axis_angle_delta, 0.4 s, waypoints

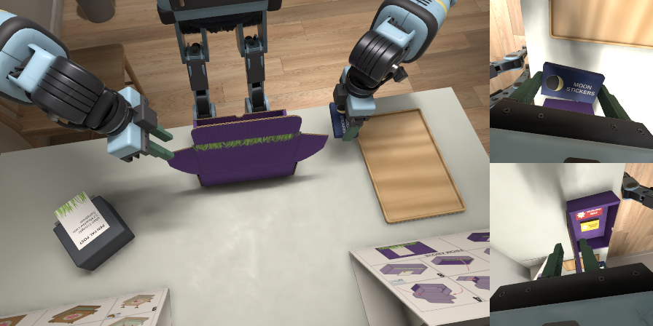R 502 -159 231, 0 42 -91, -100 1 1, 30. L 430 245 111, 0 -1 -100, 99 -13 0, 94. Base. Camera 820 -48 784, -42 5 -91, 16 99 -2

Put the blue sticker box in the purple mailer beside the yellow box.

right position: 0.0 0.0 0.0
left position: -0.3 -15.8 -0.1; rotation: -0.01 0.05 1.00 5.5; gripper: 9.1
base: 0.0 0.0 0.0
